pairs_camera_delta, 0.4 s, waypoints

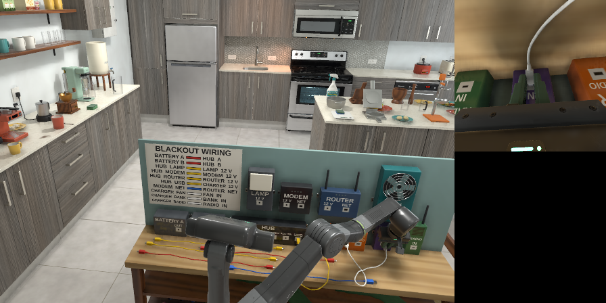R 676 399 1458, 4 63 78, -99 -6 10, 12. Base. Camera 983, 2 -92 -40

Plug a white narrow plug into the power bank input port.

position x=+1 y=-5 z=+13 rotation rx=-0.3 ry=+0.0 rz=+0.0 grip=-12 | base forward=+0 left=+0 turn_left=-0.1
